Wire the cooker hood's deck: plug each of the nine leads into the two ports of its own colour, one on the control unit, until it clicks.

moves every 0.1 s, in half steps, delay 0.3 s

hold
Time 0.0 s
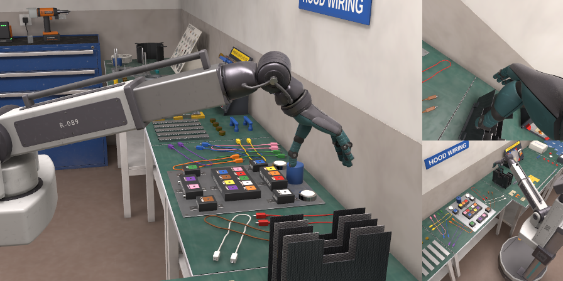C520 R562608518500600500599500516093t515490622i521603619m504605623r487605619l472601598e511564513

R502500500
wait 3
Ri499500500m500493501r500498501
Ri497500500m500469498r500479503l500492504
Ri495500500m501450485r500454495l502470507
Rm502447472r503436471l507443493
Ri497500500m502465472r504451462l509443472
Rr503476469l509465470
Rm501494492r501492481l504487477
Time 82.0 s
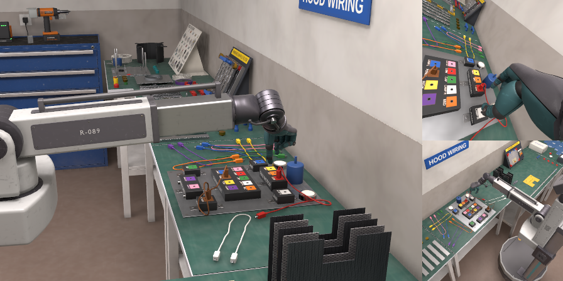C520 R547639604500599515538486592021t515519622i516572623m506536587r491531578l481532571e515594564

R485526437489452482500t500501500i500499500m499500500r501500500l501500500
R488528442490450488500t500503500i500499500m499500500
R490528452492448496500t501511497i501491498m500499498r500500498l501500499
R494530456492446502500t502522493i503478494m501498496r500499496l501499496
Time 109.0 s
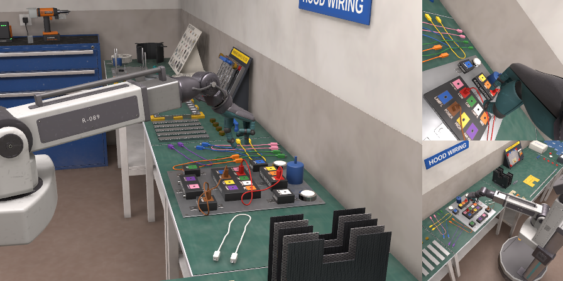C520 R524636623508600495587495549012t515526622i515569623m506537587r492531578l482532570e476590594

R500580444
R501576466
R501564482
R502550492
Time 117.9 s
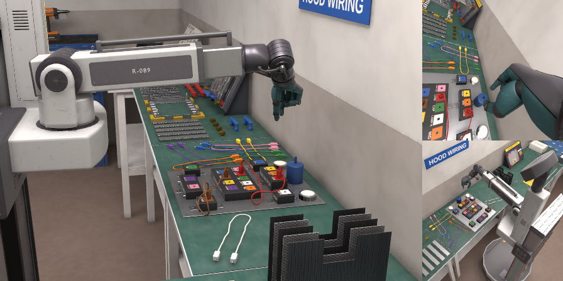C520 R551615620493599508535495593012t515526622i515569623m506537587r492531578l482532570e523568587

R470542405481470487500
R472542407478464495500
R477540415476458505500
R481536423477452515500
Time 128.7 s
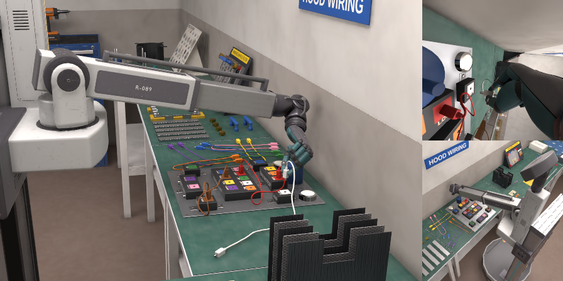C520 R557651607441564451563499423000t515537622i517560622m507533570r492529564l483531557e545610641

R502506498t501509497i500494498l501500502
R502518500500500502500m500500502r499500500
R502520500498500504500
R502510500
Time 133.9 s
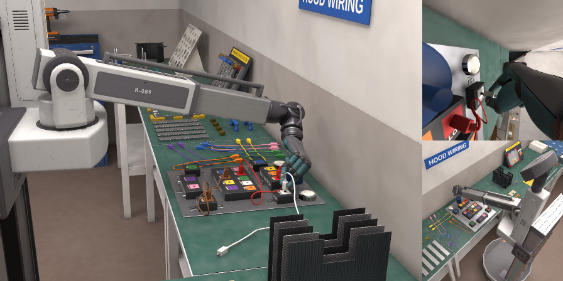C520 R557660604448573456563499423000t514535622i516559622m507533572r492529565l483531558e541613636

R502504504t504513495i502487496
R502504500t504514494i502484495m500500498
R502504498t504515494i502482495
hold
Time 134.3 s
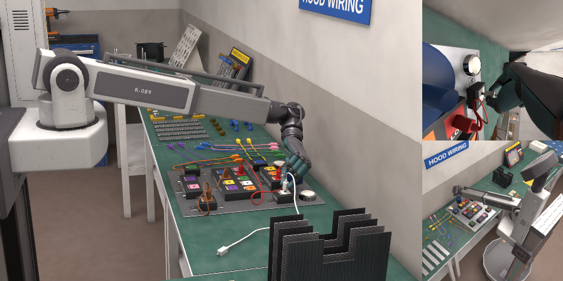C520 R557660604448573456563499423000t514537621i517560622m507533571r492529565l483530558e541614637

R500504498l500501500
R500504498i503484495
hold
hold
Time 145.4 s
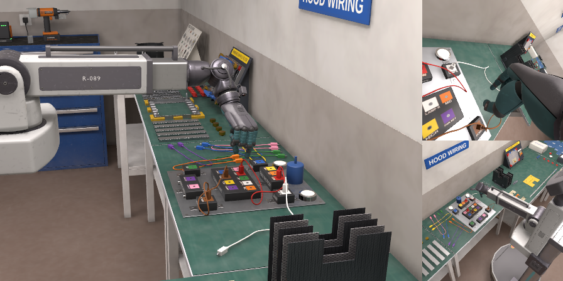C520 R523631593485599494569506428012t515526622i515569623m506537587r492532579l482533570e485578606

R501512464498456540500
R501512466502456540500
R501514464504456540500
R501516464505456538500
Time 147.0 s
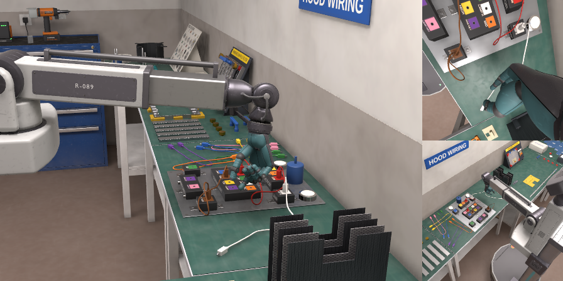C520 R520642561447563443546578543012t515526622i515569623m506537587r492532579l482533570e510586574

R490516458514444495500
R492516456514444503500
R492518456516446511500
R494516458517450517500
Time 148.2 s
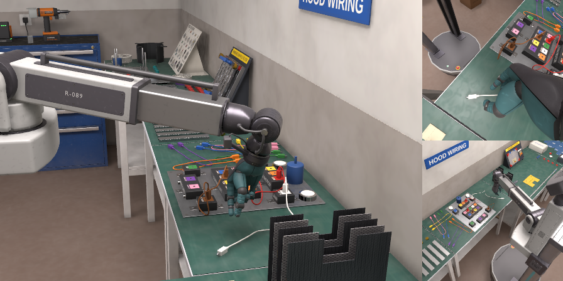C520 R517651539486587453465540585012t515526622i515569623m506537587r492532579l482533570e512593545

R493520466540460490500
R495522468538462489500
R495524474536466489500
R495526480530472491500
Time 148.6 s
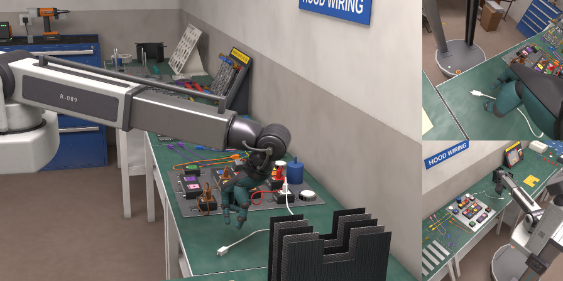C520 R516655532496597477439516578012t515526622i515569623m506537587r492532579l482533570e514598532

R498528490518482497500
R498526500508494502500
R500516504
R500504502500500502500
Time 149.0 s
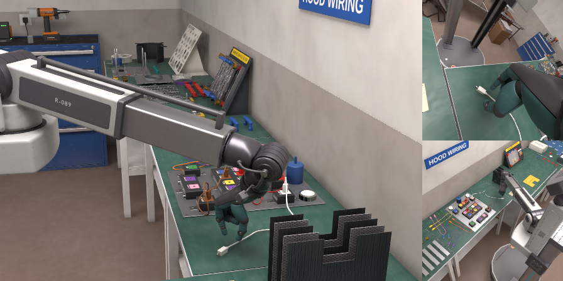C520 R515661527507600505421502561012t515526622i515569623m506537587r492532579l482533570e513605519

hold
R502500500
hold
hold
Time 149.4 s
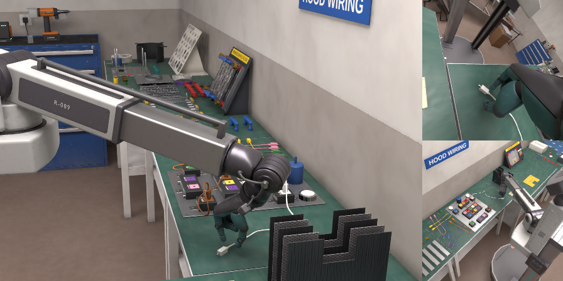C520 R514663528505600507420500560012t515526622i515569623m506537587r492532579l482533570e513607519

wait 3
R490512504500504500500t500502500
R480522509500506500500i500499500
R480524509500506500500
R488522508i500499500
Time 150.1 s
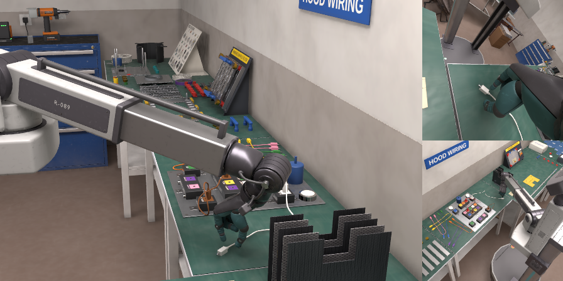C520 R514664528505600507420500561012t515526622i515569623m506537587r492532579l482533570e513607519

R496520506500502500500t500504499i500499500m500499499r500500499
R500516504t501514496i501489498m500498496r500499496l501499498
R500514504t500499500i499500500m500499500r500500499l501500500
R500510504t500501500i500499500m500500501
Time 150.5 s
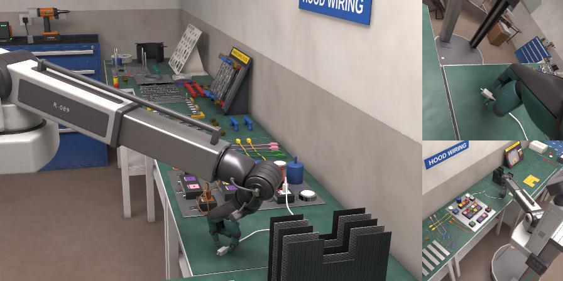C520 R511669530506600507423500564009t515529622i515568623m506537587r492532578l482533570e509612520

Rt501506498i501494499m500499497r500499496l501499497
Rt501508497i502492498m500498496
Rt500506498i501493498m500498496l502499496
R502504500t499497502i499503501m500498496r500499496l502500496
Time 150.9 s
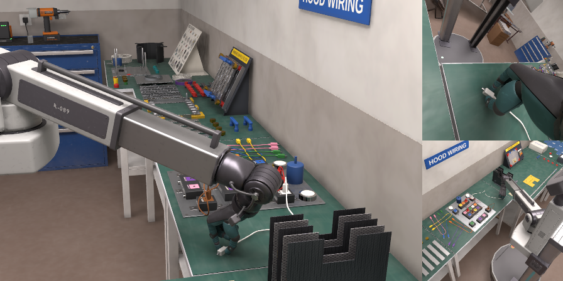C520 R511671530506600507423500564000t516535620i516563622m506535585r492531577l482532569e509614521

Rt499495502m500499496r500499496l501500497
R502502500t500498501i500502500r500499496
R502500500t500499501i500499500m500501498
Rt500501501l500500501
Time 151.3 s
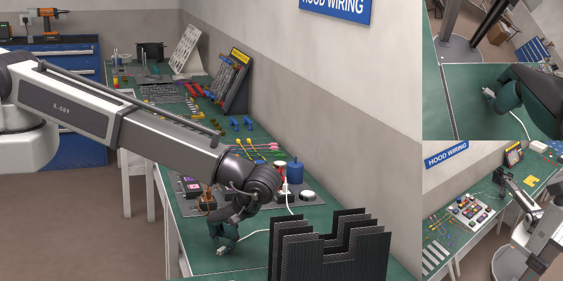C520 R510671530506600507423500564000t515537620i516563622m506533580r492530572l483531563e509614521

hold
Rt500501500i500498500
Rt500503500i501496500
hold
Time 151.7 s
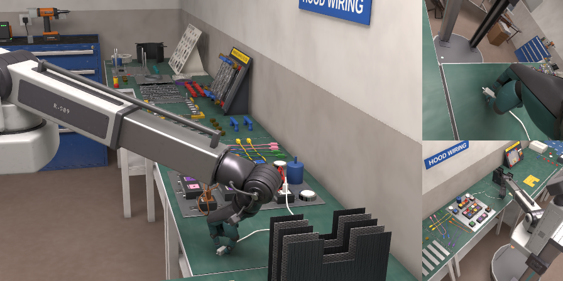C520 R511671530506600507423500564000t516537621i516563622m506534578r492529570l483531563e509614521

R502500500
Rt500504499i500496499
R502502500
hold
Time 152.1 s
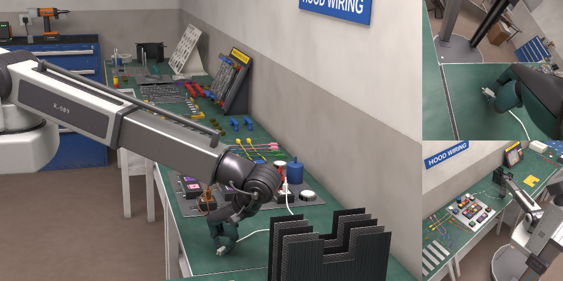C520 R511671530506600507423500564000t516537621i516562622m506534578r492529570l483531563e509613521

hold
R502500500500516500500
R500500500500530500500
R500500500500536500500
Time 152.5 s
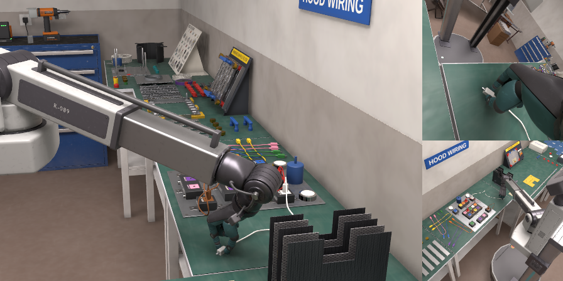C520 R511671530506600507423500564000t516538621i516562622m506534578r492529570l483531563e509613521

R500500502500538500500
R500500502500538500500
R500500500500536500500
R500500500500536500500
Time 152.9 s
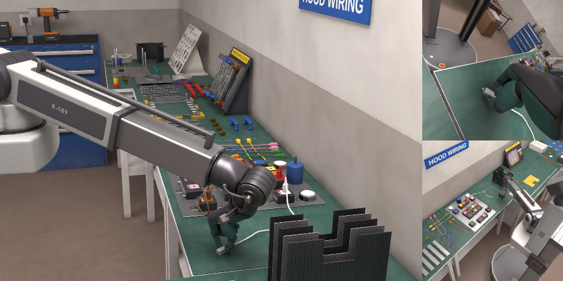C520 R511671530507600505441500581000t515538621i516562622m506534578r492529570l483531563e504613517

R502500500502538500500
R502500500502538500500
R500500500500536500500
R500500502500536500500
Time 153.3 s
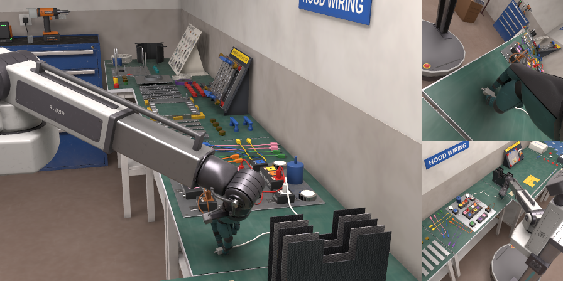C520 R511671530508600503466500594000t515538621i516562622m506534578r492529570l483531563e498613514

R500500502500536498500
R500500500500536498500
R500500500500538500500
R500500502500538500500
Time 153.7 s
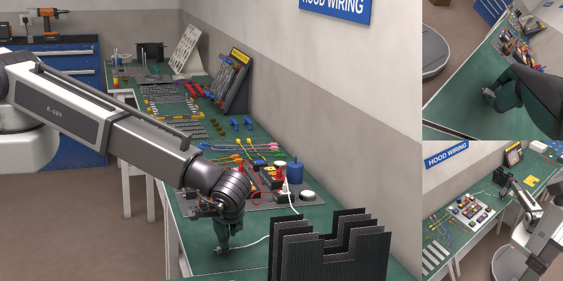C520 R511671530509600501492500600000t515538621i516562622m506534578r492529570l483531563e491613514

R500500502500536500500
R502500502500536500500
R502500500500536500500
R500500500500536498500
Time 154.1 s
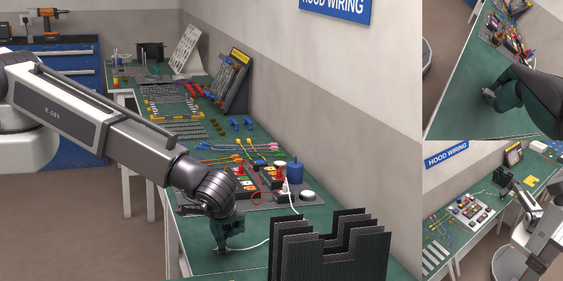C520 R510671530508600498520500598000t515538621i516562622m506534578r492529570l483531563e483612515

R500500502500536500500
R502500500502530506500
R504502500506522510500
R504502498508518512500
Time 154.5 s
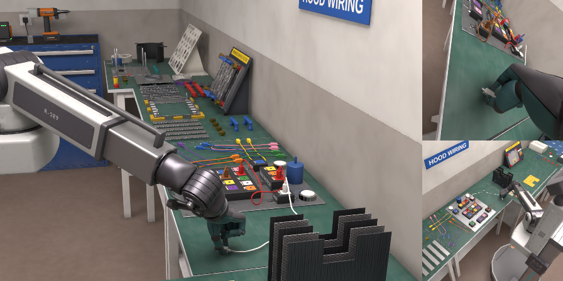C520 R510670530507600496546500589000t515538621i516562622m506534578r492529570l483531563e476612517

R504502498509518514500
R504502500509518514500
R504502500511518514500
R502502498510518512500
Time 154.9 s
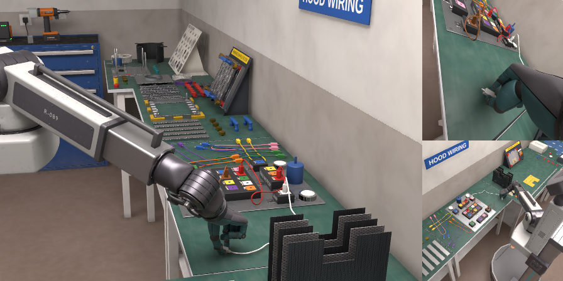C520 R510671530500600501558500582000t515538621i516562622m506534578r492529570l483531563e477612517

R502502498510518512500
R502502498510518512500
R504502498512518512500
R502504498512518512500
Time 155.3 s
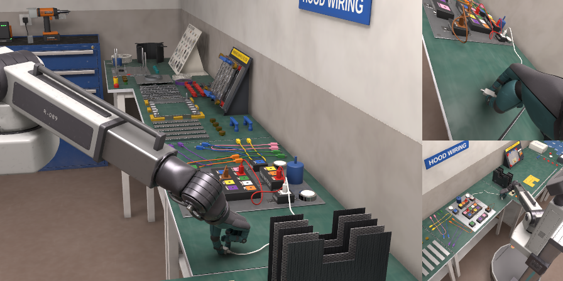C520 R511671530490599510570500572000t514538621i516562622m506534578r492529570l483531563e478613515

R502504498512518510500
R502504498512518510500t503503499i500496499
R502506498512518510500
R502506498512518510500
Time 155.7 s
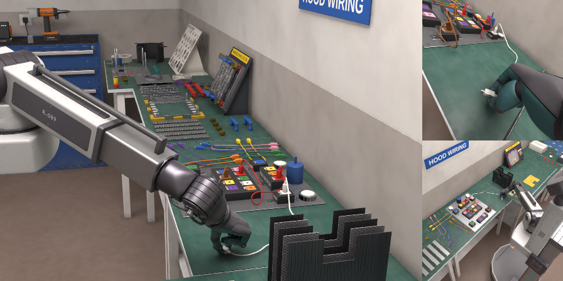C520 R511671530484597519578500563000t514538621i516563622m506534578r492529570l483531563e479614513

R502506500514518507500
R500506500514518507500
R500506498514518507500
R500506498514520507500
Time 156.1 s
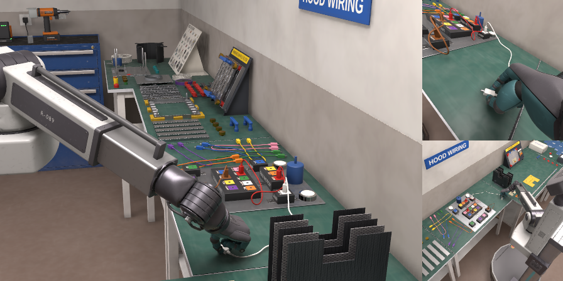C520 R511671530481593532586500551000t515539620i516563622m506534578r492529570l483531563e478617509

R500506498516518507500
R500506498520510509500
R502508498526504511500
R504508498528500511500
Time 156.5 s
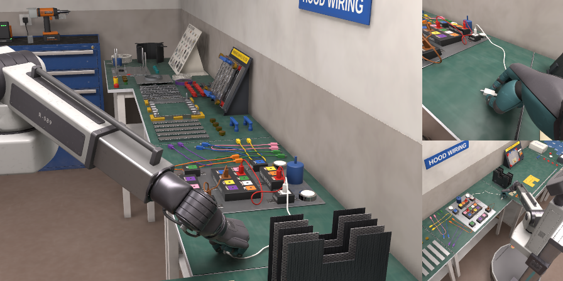C520 R511671529482588543592500539000t515539620i516564622m506534578r492529570l483531563e476619507

R504508496528500511500
R502506498518500507500
hold
hold
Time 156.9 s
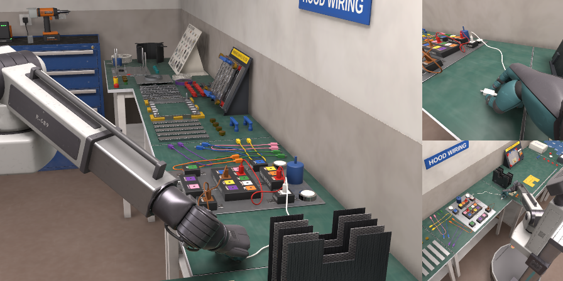C520 R511671529476575561593500537000t517539621i516563622m506534578r492529570l483531563e479626499

Rt500504499i501493499m500500501
Rt500509497i502488497m500500499l501500500
R500502502t501514494i503483495m500499497r500500497l501500498
Rm500499496r500499496l501500497
Rt500514494m500499496r500499496l501500497
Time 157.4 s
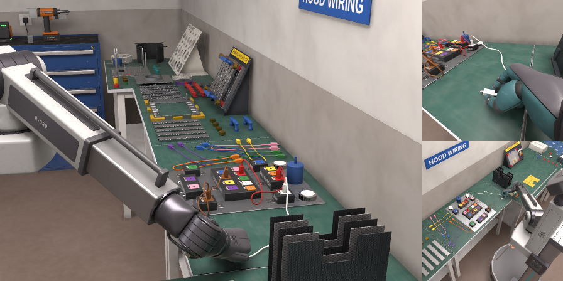C520 R511671529475573564593500536000t517539621i516563622m506534578r492529570l483531563e480627498

Rm500499496r500500496l501500497
Rm500500496
hold
R502498502r499500497
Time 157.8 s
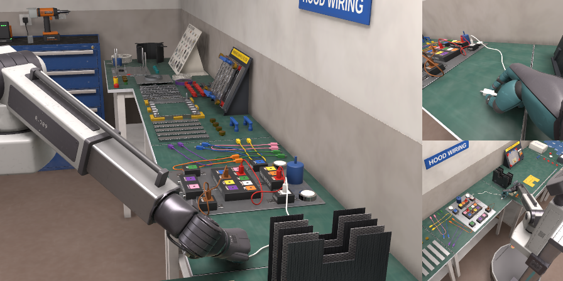C520 R511671529475573563593500537000t517539621i516562622m507533574r492528567l483531559e479627498

R502486504
R504470506t500512496i501487497m500500499
R507452514496498498500t500507498i500492498
R513440524492496496500i501491498
R522430543480492491500
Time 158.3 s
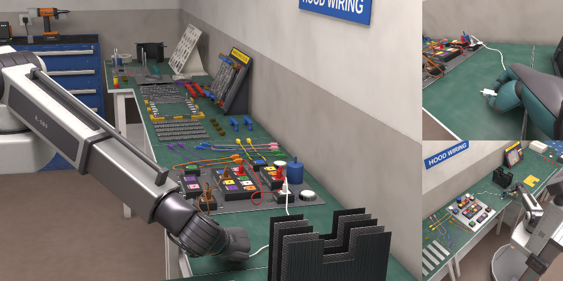C520 R511669530475573563593500537000t516539621i516562622m507533571r492529564l483531557e480624499

R531428563467488485500t501508497
R535436577461486484500
R539446583459486482500
R542454588461486478500
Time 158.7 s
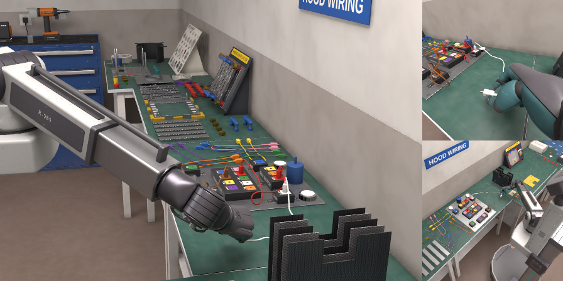C520 R514656536476581553591500541000t516538621i516562622m507533570r492528564l483531557e482608511

R542462590463484477500t501509497
R542470592463484475500t501511496i502489498
R544476594463486475500t501512495i502487497
R542480594465486473500t501513494i502485496
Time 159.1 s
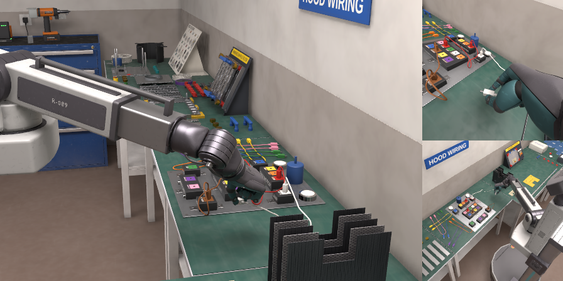C520 R522646551483595528587501549000t516538621i516562622m507533570r492528564l483531557e485595529

R540486597465486473500t501515493i502484495
R536490599465486471500i502485496
R532494599467484471500
R526500599467484469500
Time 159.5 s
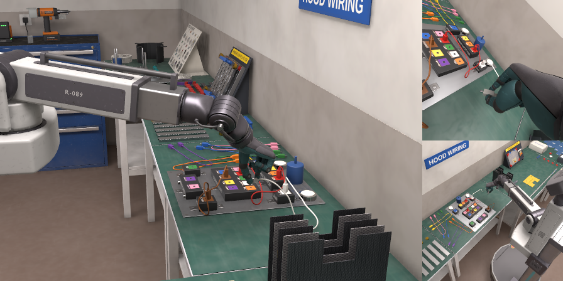C520 R532640572502600496580501560000t516539621i516562622m507533570r492528564l483531557e486586561

R518506599469484469500
R502510598469484467500
R486516591469486467500
R465522579471486467500
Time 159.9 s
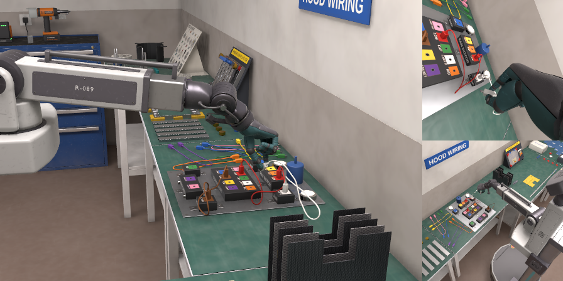C520 R539639593525593473573501569000t516539621i516561622m507533570r492528564l483531557e483588586

R451528568473486467500
R448534554475486469500
R456538542479486473500
R471540529487490482500
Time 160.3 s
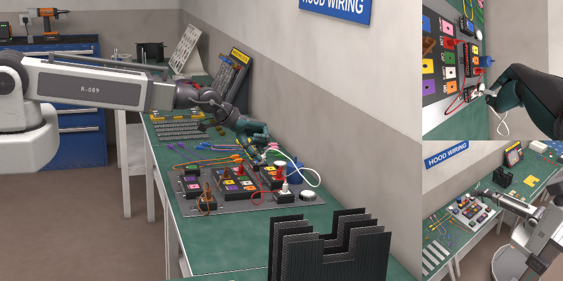C520 R535642611549576457565501576000t516539621i516561622m507533570r492528564l483531557e469597604

R483538519494496492500
R492534508
R498528500
R502516498
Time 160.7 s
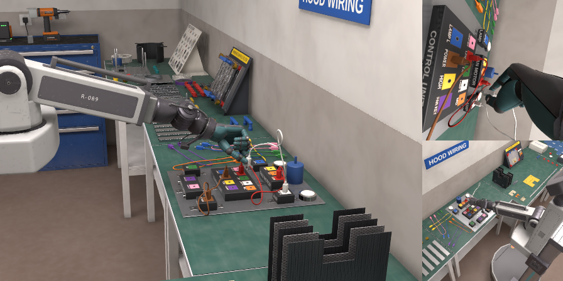C520 R527649620565560453559500581000t516539621i516561622m507533570r492528564l483531557e458608610

R502506498500500500500
hold
hold
hold
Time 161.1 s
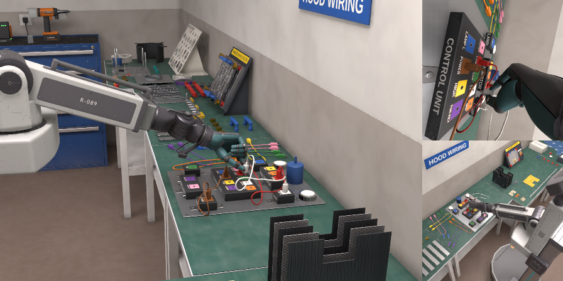C520 R526654621565559453559500581000t516539621i516561622m507533570r492528564l483531557e458611611

hold
Rt502516493
hold
hold
R502512494
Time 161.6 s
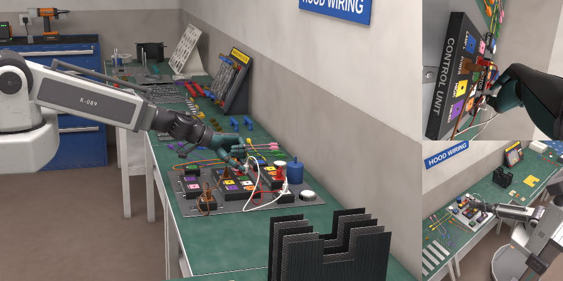C520 R526654621565559453559500581000t516539621i516561622m507533570r492528564l483531557e458611611

R504522492500500498500
R506522494
R506516498
R506512500
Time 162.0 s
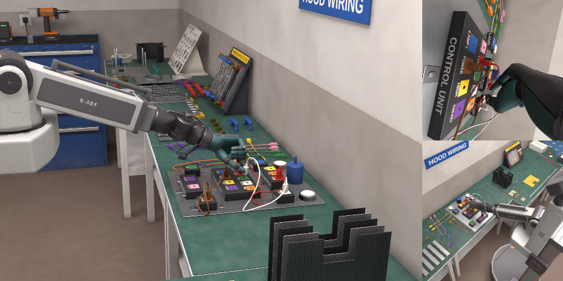C520 R526656620565559453559500581000t516539621i516561622m507533570r492528564l483531557e458613610

R508508500
R508506500
R506506500
hold
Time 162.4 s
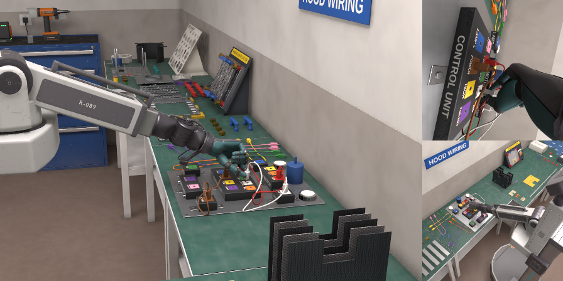C520 R528659620566559453559500581000t516539621i516561622m507533570r492528564l483531557e459616611

R500504498
R498504498
R496504498
R498506498
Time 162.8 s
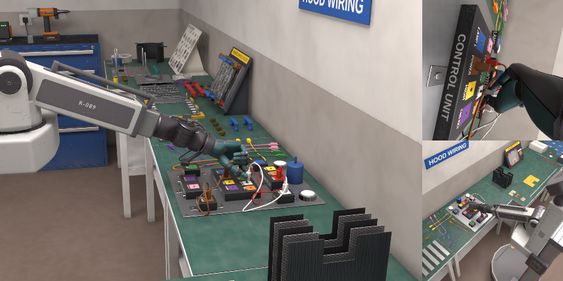C520 R528660620566559453559500581000t515539621i516561622m507533570r492528564l483531557e460616611

hold
R502506498
R502506498
hold
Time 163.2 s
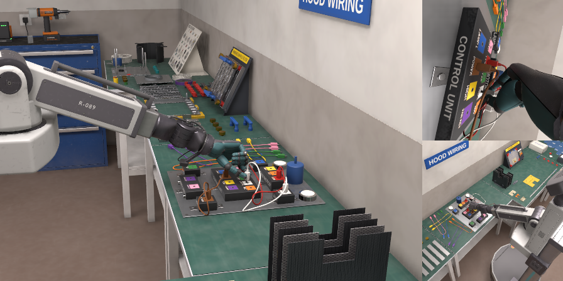C520 R527660620566559453559500581000t515539621i516561622m507533570r492528564l483531557e459617611

R502506498
hold
hold
R504504496504500508500i502486496
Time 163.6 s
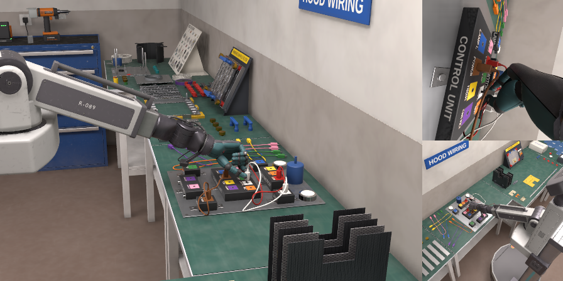C520 R527660620566558453559500581000t514539621i516562622m507533570r492528564l483531557e459617611

R506502496511500516500
R506502498513500518500t505514494i502487496
R506502498511500518500
R504500498511500518500t505512495i502487497
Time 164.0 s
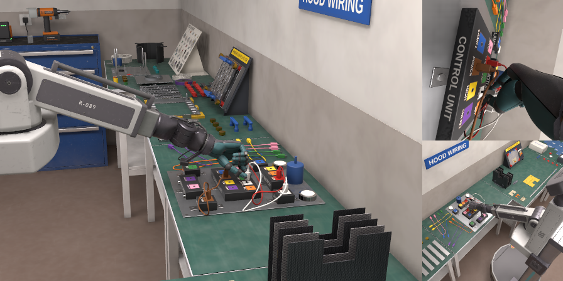C520 R527660620564562454559500581000t514540620i516563622m507533570r492528564l483531557e460616610

R504500498513500520500i502486497
R502502498515500519500
R502502498515500519500
R502500498513500520500
